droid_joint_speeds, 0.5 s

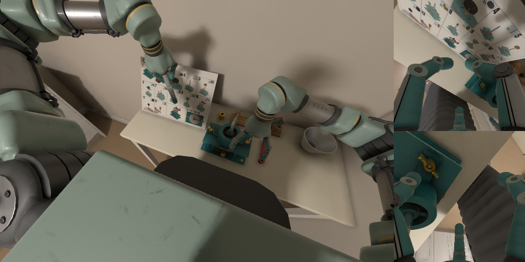R joints 75 25 -82 109 -130 122 37, 384 -80 149, -26 -2 -97, -96 -8 26, 124, tips 0 -70 147, 61 35 147, -60 35 147. L joints 117 60 -109 123 -124 98 13, 471 304 299, 31 6 -95, 90 -35 28, 78, tips 0 19 146, 17 -10 147, -90 -52 134. Torso joints 480. Base. Camera 91 27 641, 49 20 -85, 37 -93 0

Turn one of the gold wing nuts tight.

[-0.09, 0.00, 0.00, -0.03, -0.08, -0.01, -0.04, 0.12, 0.000, 0.000, 0.000, 0.000, 0.000, 0.000, 0.000, 0.000, 0.000, 0.00, 0.00, 0.00, 0.00, 0.00, 0.00, 0.00, 0.45, 0.000, 0.000, 0.000, 0.000, 0.000, 0.000, 0.000, 0.000, 0.000, 0.001, 0.000, 0.000, 0.000]
